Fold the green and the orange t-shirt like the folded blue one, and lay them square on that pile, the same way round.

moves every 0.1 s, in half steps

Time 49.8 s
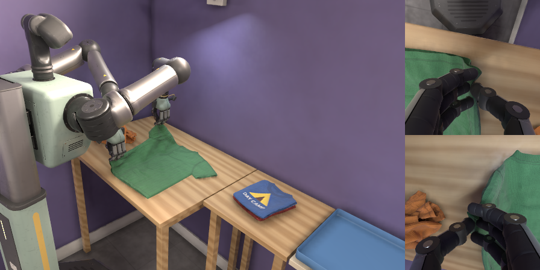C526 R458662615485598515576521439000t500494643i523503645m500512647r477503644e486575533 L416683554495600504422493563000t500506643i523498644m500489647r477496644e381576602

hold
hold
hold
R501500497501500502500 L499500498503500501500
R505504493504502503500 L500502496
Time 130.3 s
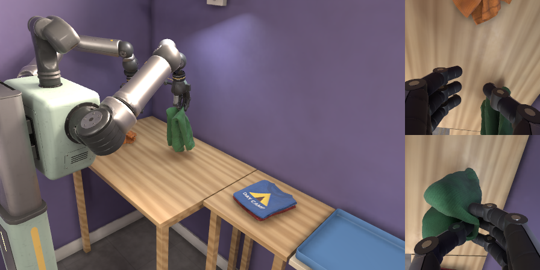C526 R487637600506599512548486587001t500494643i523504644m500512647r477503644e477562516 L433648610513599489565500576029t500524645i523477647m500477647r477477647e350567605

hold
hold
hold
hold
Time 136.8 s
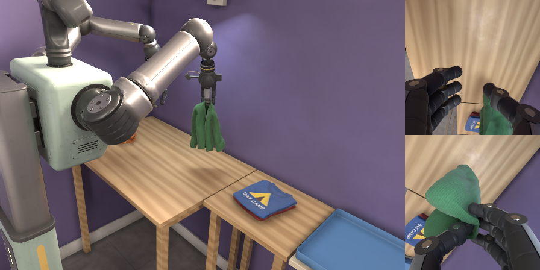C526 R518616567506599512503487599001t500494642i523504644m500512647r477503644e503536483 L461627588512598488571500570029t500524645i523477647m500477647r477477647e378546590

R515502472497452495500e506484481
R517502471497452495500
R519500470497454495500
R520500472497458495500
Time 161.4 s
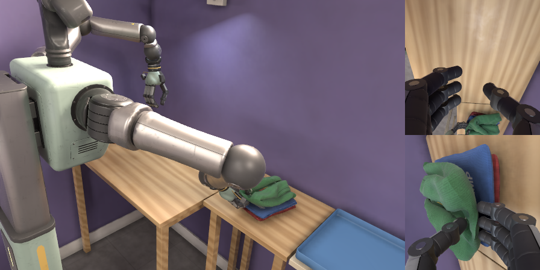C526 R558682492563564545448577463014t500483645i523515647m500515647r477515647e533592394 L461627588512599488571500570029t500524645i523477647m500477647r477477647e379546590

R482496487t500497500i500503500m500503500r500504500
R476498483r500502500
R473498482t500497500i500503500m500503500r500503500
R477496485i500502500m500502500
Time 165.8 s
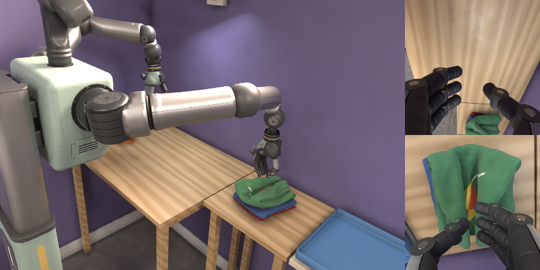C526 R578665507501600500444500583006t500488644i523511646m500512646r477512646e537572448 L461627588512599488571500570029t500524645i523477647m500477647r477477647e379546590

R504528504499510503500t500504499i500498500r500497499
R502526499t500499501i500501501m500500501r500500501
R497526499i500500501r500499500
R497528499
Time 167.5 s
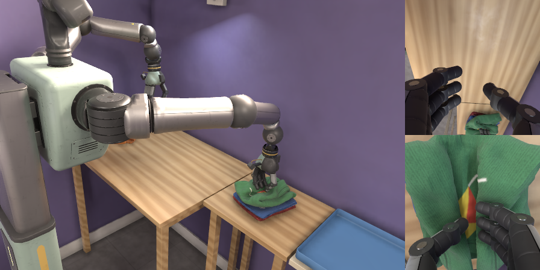C526 R579681508500600500447500585011t500485645i523513647m500513647r477515647e536582453 L461627588512599488571500570029t500524645i523477647m500477647r477477647e378546590

Rr500504500
hold
R497500499t500496500i500503500m500504500r500505499
Rt500497500i500503500m500503500
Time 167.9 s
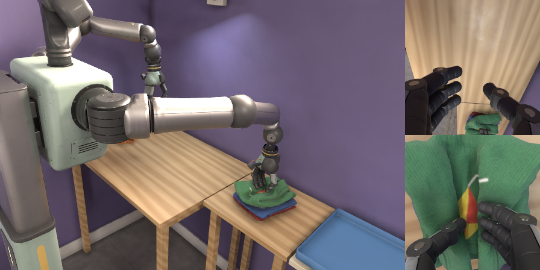C526 R579681508500600500447500585017t500482645i523516647m500517647r477519646e536582453 L461627588512599488571500570029t500524645i523477647m500477647r477477647e378546590

hold
Rt500498500i500502500m500502500
Rt500496500i500504500m500503500r500504501
Rm500503500r500502501
Rr500500501
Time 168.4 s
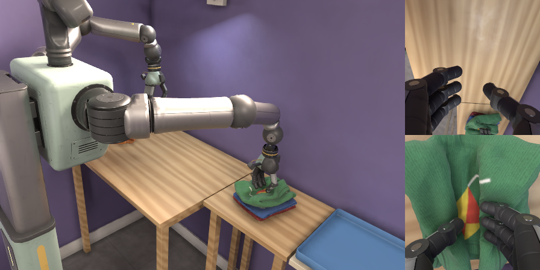C526 R579681508500600500447500585024t500478645i523520647m500520646r477523646e536582453 L461627588512599488571500570029t500524645i523477647m500477647r477477647e378546590

Rt500498500i500502500m500502500
Rt500497500i500503500m500504500r500502500
Ri500503500
hold
Rt500498500r500502500
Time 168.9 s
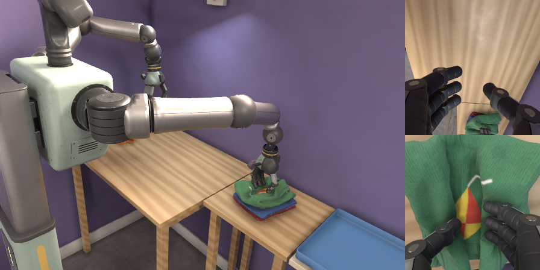C526 R579681508500600500447500585031t500475645i523523647m500524646r477525647e536582453 L461627588512599488571500570029t500524645i523477647m500477647r477477647e378546590

Rt500496500i500504500m500503500r500504500
Rr500504500
Ri500503500r500504500
hold
Rt500496500i500503500m500504500r500505500
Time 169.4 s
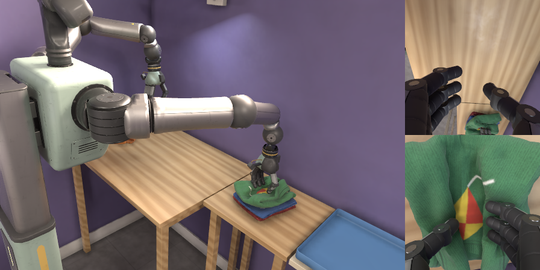C526 R579681508500600500447500585037t500472645i523526647m500526646r477528647e536582453 L461627588512599488571500570029t500524645i523477647m500477647r477477647e378546590

Rt500497500i500503500m500503500
hold
Rt500498500i500502500m500502500
Rt500496500i500504500m500503500
R496500497m500503500
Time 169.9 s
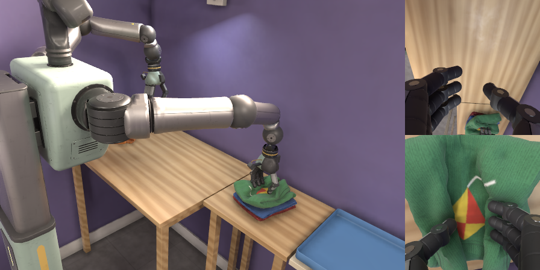C526 R579681508500600500447500585044t500468645i523530647m500530646r477532647e536582453 L461627588512599488571500570029t500524645i523477647m500477647r477477647e378546590

hold
Rm500502500
Rt500497500i500503500m500504500r500503500
Rt500497500
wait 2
Rt500496500i500504500m500504500r500504500
hold
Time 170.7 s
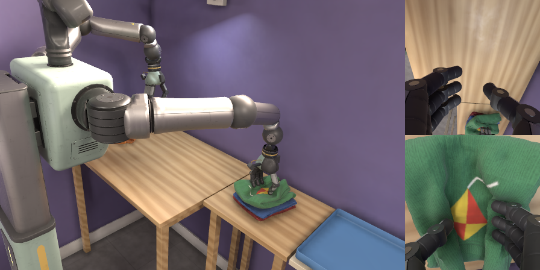C526 R579681508500600500447500585053t500464645i523534646m500535646r477535647e536582453 L461627588512599488571500570029t500524645i523477647m500477647r477477647e378546590

Rm500504500r500503500
Rr500501500
Rt500496500i500504500m500506500r500503500
hold
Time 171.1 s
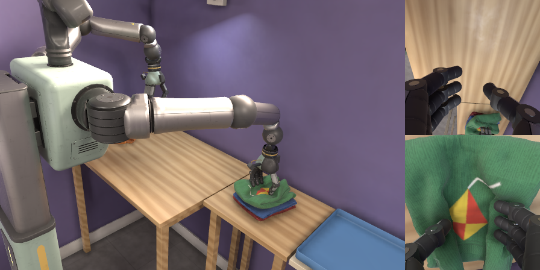C526 R579681508500600500447500585061t500461645i523538646m500539646r477538646e536582453 L461627588512599488571500570029t500524645i523477647m500477647r477477647e378546590

Ri500503500m500506500
hold
Rt500496500i500503500m500505500r500503500
Ri500503500r500503500
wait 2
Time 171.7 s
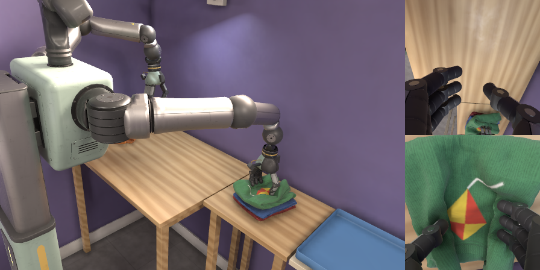C526 R579681508500600500447500585072t500456645i523542646m500546646r477543646e536582453 L461627588512599488571500570029t500524645i523477647m500477647r477477647e378546590

Rt500496500i500504500m500504500r500503500
R499500498r500503500
hold
Rm500502500
Rm500501501
Rt500498500i500501500r500502500
Rt500496500i500503500m500502500r500503500
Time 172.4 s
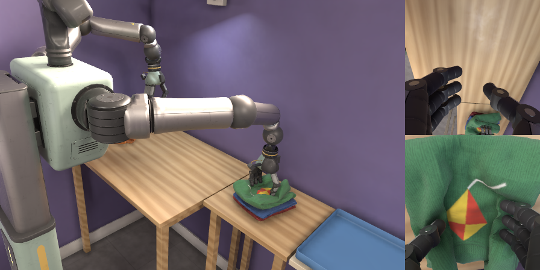C526 R579682508500600500447500585079t500452645i523546646m500549647r477547646e536582453 L461627588512599488571500570029t500524645i523477647m500477647r477477647e378546590

Rm500502500
hold
Ri500502500
Rt500497500i500504500m500504500r500504500
R496500497
Rr500503500
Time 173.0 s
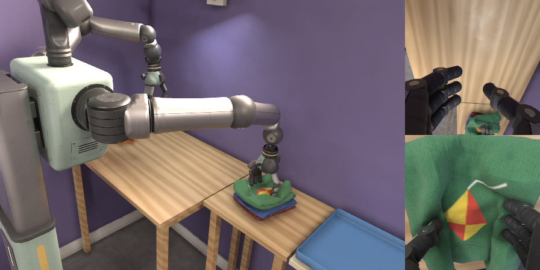C526 R579682508500600500447500585086t500449645i523550646m500552647r477550647e536582453 L461627588512599488571500570029t500524645i523477647m500477647r477477647e378546590

hold
R497498499m500500499
Rt500498500i500501500r500501500
Rt500496500i500503500m500501500r500503500
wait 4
Rr500501500
Rt500497500i500504500m500503500r500504500
R497500499
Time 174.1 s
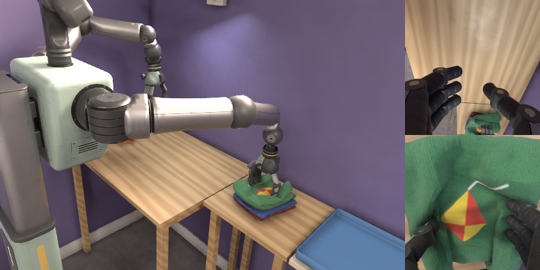C526 R579682508500600500447500585092t500444645i523554647m500554647r477554647e536582453 L461627588512599488571500570029t500524645i523477647m500477647r477477647e378546590

Rt500497500i500503500r500503500
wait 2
Rt500499500
Rt500496500i500504500m500503500r500503500
hold
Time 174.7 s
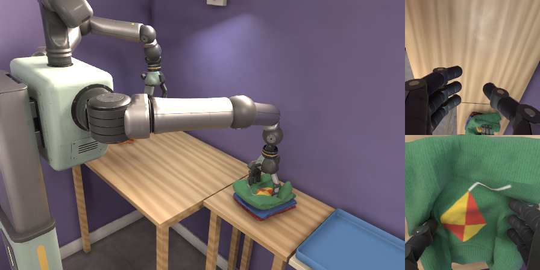C526 R579682508500600500447500585099t500441645i523558647m500558647r477558647e536583454 L461627588512599488571500570029t500524645i523477647m500477647r477477647e378546590

Rt500497500i500503500m500503500
hold
hold
Rt500499500i500501500r500501500
R496500497t500497500i500504500m500503500r500503500
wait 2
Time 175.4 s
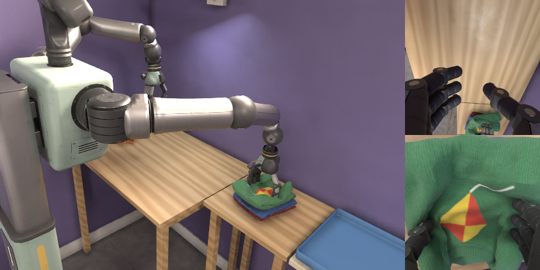C526 R579682508500600500447500585108t500436645i523562647m500562647r477562647e536583453 L461627588512599488571500570029t500524645i523477647m500477647r477477647e378546590

hold
Rt500499500
Ri500502500m500501500r500501500
Rt500497500i500505499m500504500r500504500
Rt500497500i500505499
Ri500505499
hold
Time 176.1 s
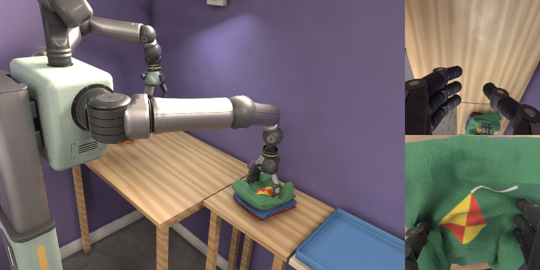C526 R579682508500600500447500585115t500433645i523567646m500565647r477566647e536583453 L461627588512599488571500570029t500524645i523477647m500477647r477477647e378546590

R497500499t500496500i500505500m500503500r500503500
Ri500505500
hold
Rt500499500
Rt500497500i500503500m500503500r500503500
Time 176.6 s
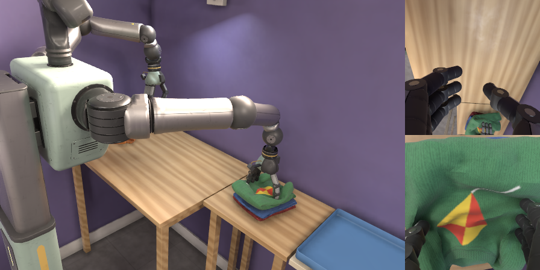C526 R579683508500600500447500585121t500430645i523571646m500568647r477569647e536583454 L461627588512599488571500570029t500524645i523477647m500477647r477477647e378546590

hold
Rr500502500
Rm500501500
Rt500496500i500503500m500503500r500502500
Rt500496500
Rt500496500
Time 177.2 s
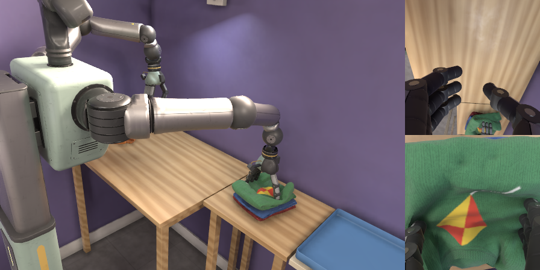C526 R579683508500600500447500585126t500424645i523577646m500573647r477574646e536583454 L461627588512599488571500570029t500524645i523477647m500477647r477477647e378546590

Ri500499500
Ri500498500
Ri500498500
hold
Ri500499500
hold
Rt500500499
hold
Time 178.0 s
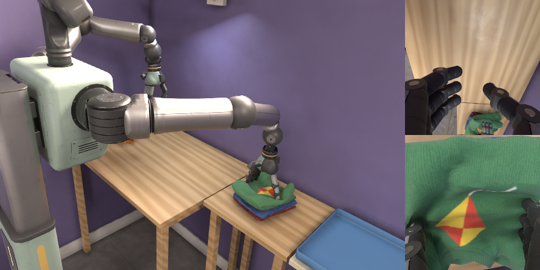C526 R579683508500600500447500585126t500424645i523574646m500573647r477574646e536583454 L461627588512599488571500570029t500524645i523477647m500477647r477477647e378546590

R498494496t500500499
R498488496
R497478499t500501500
R497472499
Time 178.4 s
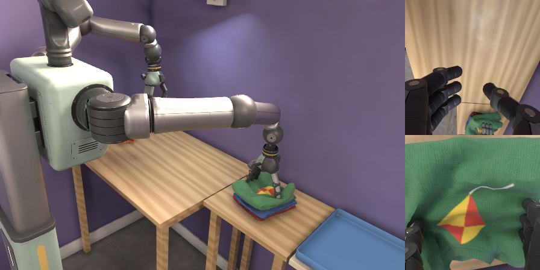C526 R579680508500600500447500585126t500424644i523574646m500574647r477574646e536582453 L461627588512599488571500570029t500524645i523477647m500477647r477477647e378546590

R496464497
R496462497
R499460498t500499500
R499460498
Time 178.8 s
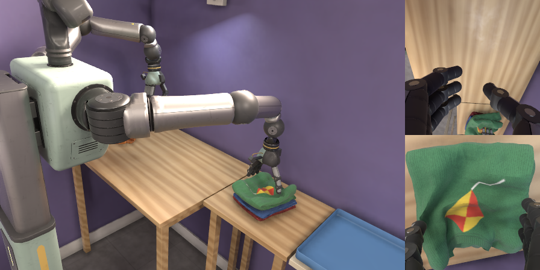C526 R579673508500600500447500585126t500425645i523574646m500574647r477574646e537578452 L461627588512599488571500570029t500524645i523477647m500477647r477477647e378546590

R497464499e499480503
R496468497t500503500i500498500m500499499r500498500e497478504
R496472496t500504502i500498501m500499500r500498501
R493476495t500508503i500496501m500497501r500496501
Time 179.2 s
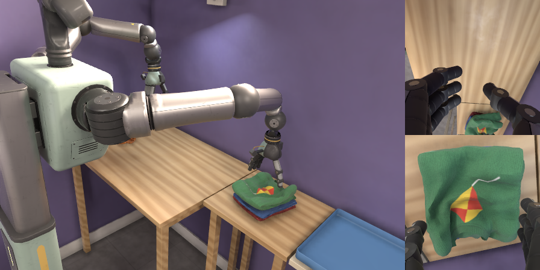C526 R579666508500600500447500585126t500426645i523572647m500572647r477572647e536573450 L461627588512599488571500570029t500524645i523477647m500477647r477477647e378546590

R489478492t500502500i500497500m500498500r500497500
R487476491500498500500t500503499i500496500m500496500r500496500
R483476488i500497499m500497499r500497499
R481476485500498500500t500502499i500496499m500497499r500496499
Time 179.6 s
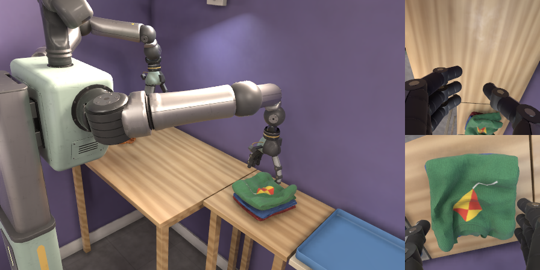C526 R576661506500600500446500584120t500430645i523568647m500568647r477568647e537570446 L461627588512599488571500570029t500524645i523477647m500477647r477477647e378546590

R479478486t500503500i500496500m500496500r500496500e501482479
R479480484500496500500t500503500i500495500m500495500r500495500
R479480486t500503500i500496500m500495500r500496500
R482482487500498500500t500503500i500495500m500495500r500495500e499486489
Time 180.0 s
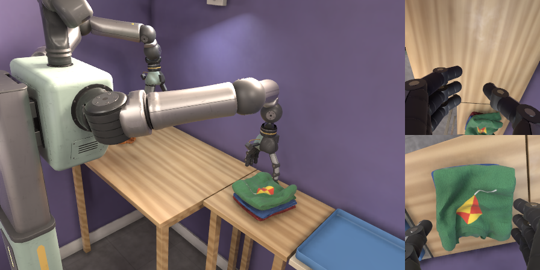C526 R572657503500600500444500583112t500434645i523562647m500563647r477562647e538566441 L461627588512599488571500570029t500524645i523477647m500477647r477477647e379546590

R483486488500498500500t500503500i500496500m500496500r500496500e498486487
R486488489500498500500t500504500i500495500m500496500r500495500
R489490492i500496500m500495500r500496500
R491494496t500503500i500497500r500497500
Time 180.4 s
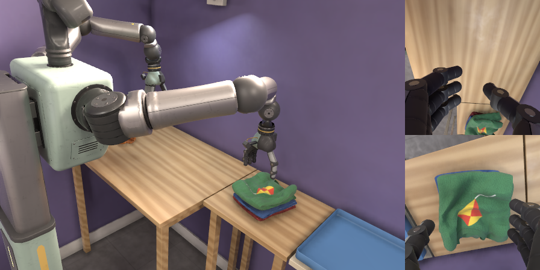C526 R570654501500600500443500582103t500437646i523557647m500558647r477557647e538564437 L461627588512599488571500570029t500524645i523477647m500477647r477477647e378546590

R494498496t500503499
R496498497t500504499
Rt500503500
Rt500504500i500497500m500497500r500497500
Rt500501500i500498500m500499500r500498500
R500498500t500504500i500497500m500497500r500497500
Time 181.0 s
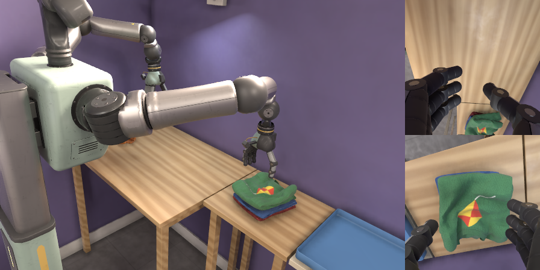C526 R569654501500600500443500582094t500442645i523554647m500555647r477554647e538564437 L461627588512599488571500570029t500524645i523477647m500477647r477477647e379546590

R504500503
R509502504502500499500t500509501i500495501m500495501r500495501
R515502508503502496500t500501500i500497500m500498500r500497500
R519504511t500502500i500495500m500496500r500495500
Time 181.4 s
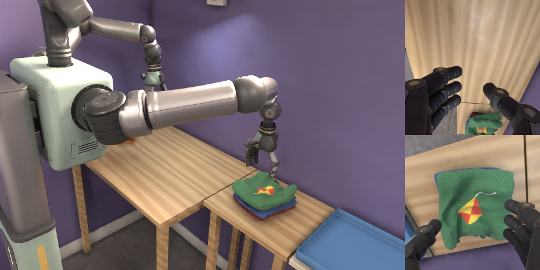C526 R572655502501600501444500583086t500448646i523551647m500551647r477551647e538564438 L461627588512599488571500570029t500524645i523477647m500477647r477477647e379546590

R522504513503502496500t500503500m500496500
R526506516502504495500t500503500i500496500m500496500r500496500
R529506517502504495500t500504500i500495500m500496500r500495500
R530508519504502494500t500507500i500495500m500496500r500495500
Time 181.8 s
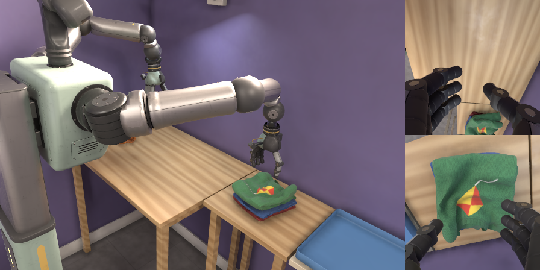C526 R578657505504600502446500584080t500449645i523547647m500547647r477547647e537566443 L461627588512599488571500570029t500524645i523477647m500477647r477477647e378546590

R530508519504502496500t500505500i500495500m500496500r500495500
R529510517503504496500t500507500i500495500m500496500r500495500
R530512516502504495500t500508500i500495500m500495500r500495500
R529512517502502495500t500509500i500495500m500495500r500495500
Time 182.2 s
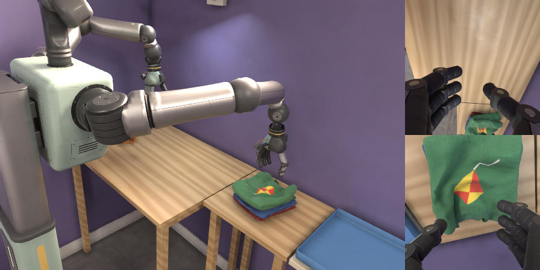C526 R585659510507600504448500585069t500456645i523541647m500543647r477541647e536569450 L461627588512599488571500570029t500524645i523477647m500477647r477477647e378546590

R523512515503502496500t500508500i500495500m500495500r500495500
R521512514t500504500i500495500m500495500r500495500
R517514512501500497500t500505500i500495500m500495500r500495500
R515522508t500505500i500495500m500495500r500495500
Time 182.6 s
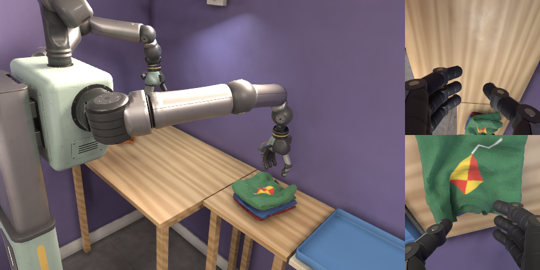C526 R590663513508600505449500586057t500463645i523535647m500537647r477535647e534573457 L461627588512599488571500570029t500524645i523477647m500477647r477477647e378546590

R513526507t500505500i500495500m500495500r500495500
R510532506t500506500i500495500m500495500r500495500
R506532504i500495500m500494500r500495500
R501530502t500503500i500499500m500499500r500499500
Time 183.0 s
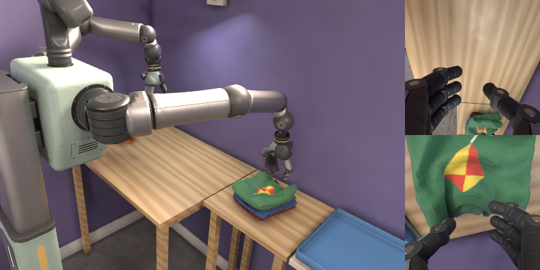C526 R593670515509599505449500586046t500468646i523530647m500532647r477530647e532578463 L461627588512599488571500570029t500524645i523477647m500477647r477477647e378546590

R498524501t500508498i500496499m500496499r500496499
R497522499t500502500i500499500m500499500r500499500
R497522499t500500499m500498500
R497520499t500498500
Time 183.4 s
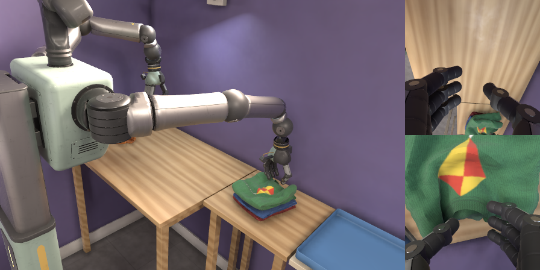C526 R593675516509599505449500586040t500472645i523528647m500529647r477528647e531583465 L461627588512599488571500570029t500524645i523477647m500477647r477477647e378546590

R497518499m500499500
R496516497
R496512497
R496510497
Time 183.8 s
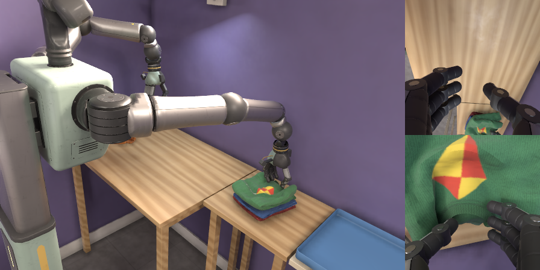C526 R594679516509599505449500586040t500471645i523528647m500529647r477528647e530586467 L461627588512599488571500570029t500524645i523477647m500477647r477477647e378546590

R496506496t500498500i500501500m500501500r500501500
R496504496t500497500i500502500m500502500r500502500
Rt500498500i500501500m500501500r500501500
R496500497t500495500i500504500m500504500r500504500
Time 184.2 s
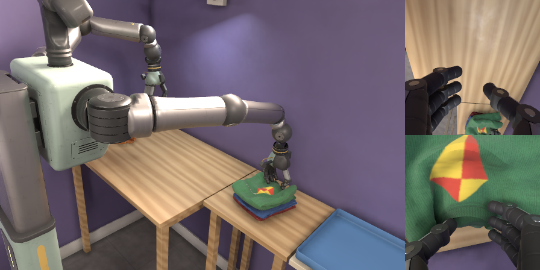C526 R594681516509599505449500586043t500469645i523529647m500530647r477529647e530587467 L461627588512599488571500570029t500524645i523477647m500477647r477477647e378546590

Ri500504500r500504500
hold
R494498496
hold
